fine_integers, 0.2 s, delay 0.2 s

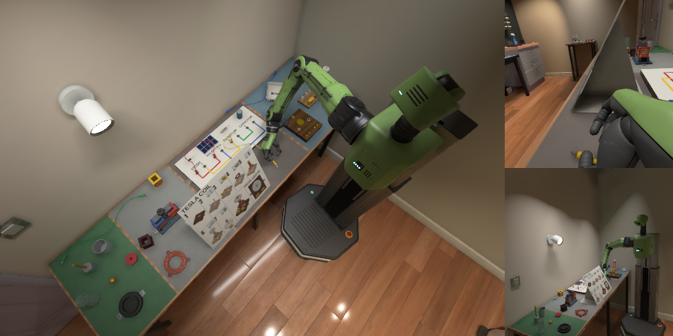R 186 -355 41, -2 64 -76, 99 11 8, 14, tips 18 26 106, 17 67 108, 7 43 74, -10 41 66. Base. Camera 664 82 1238, -26 -35 -90, -81 59 1
18648,-35521,4091,-16932,-19510,-6976,1390,1754,2639,10641,1729,6727,10774,665,4332,7414,-987,4054,6586,0,0,0

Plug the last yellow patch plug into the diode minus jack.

17951,-37877,2971,-17795,-18469,-5992,1392,1749,2703,10685,1705,6805,10707,666,4334,7426,-989,4054,6562,-9,0,0
